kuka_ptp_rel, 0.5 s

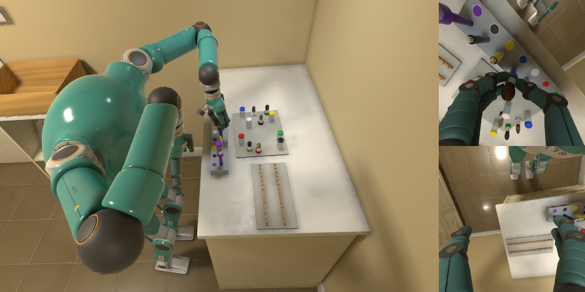R joints 115 72 -66 137 120 -90 3, 277 -143 1078, 0 0 -100, 0 100 0, 126, tips 0 -75 146, 12 74 147, -12 74 147. L joints 76 74 -60 139 83 -86 40, 337 192 922, 9 -3 -100, -73 68 -9, 9, tips 0 13 144, 12 -12 146, -12 -13 146. Torso joints 461. Base. Camera 468 -575 1670, -12 65 -75, 99 10 -7

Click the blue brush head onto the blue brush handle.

R: PTP_REL {A1 0.10, A2 0.21, A3 0.15, A4 0.38, A5 0.18, A6 0.09, A7 0.21}
L: PTP_REL {A1 1.54, A2 0.59, A3 1.35, A4 0.61, A5 2.55, A6 -1.02, A7 0.41}
L: GRIP(0.0)
L: SET_thumb({thumb_x 0.0, thumb_y -1.0, thumb_z -1.1})
L: SET_middle({middle_x 0.0, middle_y -1.1, middle_z 1.0})
